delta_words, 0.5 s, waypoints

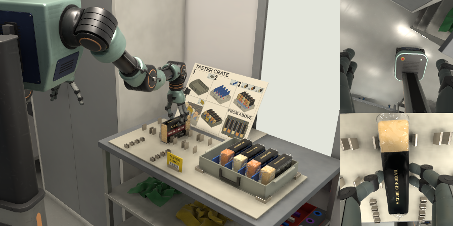R 33 747 1645, 2 100 3, 72 0 -70, 37, tips 0 -27 146, 12 27 147, -12 27 147. L -462 683 1720, -1 100 -1, 93 0 -36, 126, tips 0 75 145, 12 -74 147, -12 -74 147. Base. Camera 843, 0 40 92, 100 -1 0

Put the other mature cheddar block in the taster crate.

R right 1 up 12 away 1 close 18t500530487i500477492m500477492 L right 0 tipaway 0 B500500500
